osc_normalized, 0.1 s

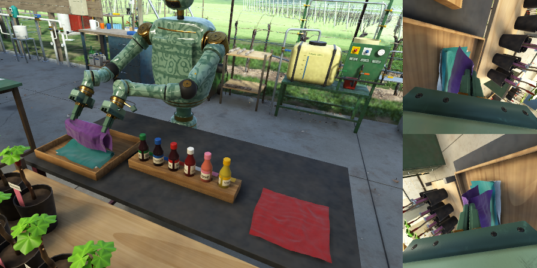R 641 -160 150, 66 10 -75, -74 -12 -66, 2. L 620 32 139, 66 9 -74, 74 9 67, 2. Base. Camera 1207 890 666, -75 -46 -48, -55 83 5

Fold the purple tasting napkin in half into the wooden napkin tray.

[-0.007, -0.004, -0.015, 0.000, 0.000, 0.000, 1.00, -0.004, -0.004, -0.015, 0.000, 0.000, 0.000, 1.00, 0.000, 0.000, 0.000]
